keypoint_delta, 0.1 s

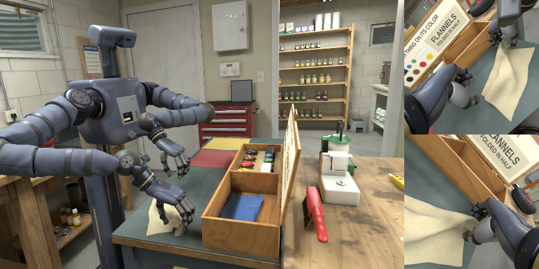R -103 417 654, 7 100 0, 99 -7 -8, 47, tips 15 16 125, 21 78 126, 4 78 125, -12 78 122, -27 81 109. L -125 360 856, 7 100 -4, -84 8 53, 36, tips 15 -22 124, 21 -72 126, 4 -73 125, -13 -73 122, -28 -75 109. Base. Camera 432, -2 25 97, 100 7 0

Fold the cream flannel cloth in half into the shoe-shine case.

R499490500496500500505499500t500499500i500501500m500501500r500501500l500500500 L496501499490501505512499495t500507500i500494500m500494500r500495500l501495500 B500500500
